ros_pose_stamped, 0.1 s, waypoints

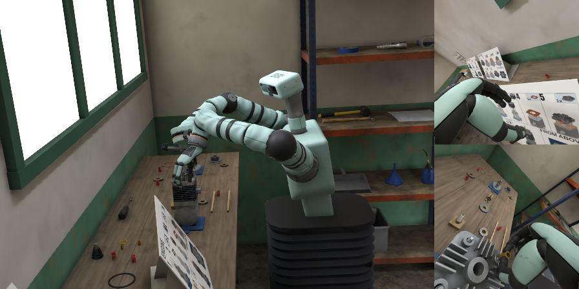R 475 -8 225, 0 0 -100, -24 -97 0, 1, tips 14 29 90, 16 48 92, 6 37 53. L 448 402 331, 9 2 -100, -49 -87 -6, 44, tips 13 -10 105, 18 -67 105, 4 -68 105. Base. Camera 225 1893 886, 7 -96 -28, -100 -5 -7
right_pose: {position: {x: 0.4753, y: -0.0081, z: 0.2247}, orientation: {x: 0.993, y: -0.121, z: -0.001, w: 0.001}}
right_gripper: {position: 0.0013}
right_thumb: {thumb_x: 0.0145, thumb_y: 0.0286, thumb_z: 0.0897}
right_index: {index_x: 0.0161, index_y: 0.0476, index_z: 0.0917}
right_middle: {middle_x: 0.0057, middle_y: 0.0374, middle_z: 0.0529}
left_pose: {position: {x: 0.4478, y: 0.4015, z: 0.3306}, orientation: {x: -0.966, y: 0.257, z: -0.040, w: 0.020}}
left_gripper: {position: 0.0443}
left_thumb: {thumb_x: 0.0126, thumb_y: -0.0104, thumb_z: 0.1047}
left_index: {index_x: 0.0181, index_y: -0.0670, index_z: 0.1053}
left_middle: {middle_x: 0.0038, middle_y: -0.0678, middle_z: 0.1052}
base: {forward: 0.0000, left: 0.0000, turn_left: 0.000}

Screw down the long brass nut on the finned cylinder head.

right_pose: {position: {x: 0.4782, y: -0.0066, z: 0.2238}, orientation: {x: 0.845, y: -0.535, z: 0.001, w: -0.001}}
right_gripper: {position: 0.0003}
right_thumb: {thumb_x: 0.0155, thumb_y: 0.0346, thumb_z: 0.0877}
right_index: {index_x: 0.0168, index_y: 0.0402, index_z: 0.0879}
right_middle: {middle_x: 0.0057, middle_y: 0.0375, middle_z: 0.0527}
left_pose: {position: {x: 0.4486, y: 0.4004, z: 0.3304}, orientation: {x: -0.965, y: 0.257, z: -0.039, w: 0.020}}
left_gripper: {position: 0.0445}
left_thumb: {thumb_x: 0.0125, thumb_y: -0.0104, thumb_z: 0.1047}
left_index: {index_x: 0.0181, index_y: -0.0672, index_z: 0.1053}
left_middle: {middle_x: 0.0038, middle_y: -0.0673, middle_z: 0.1052}
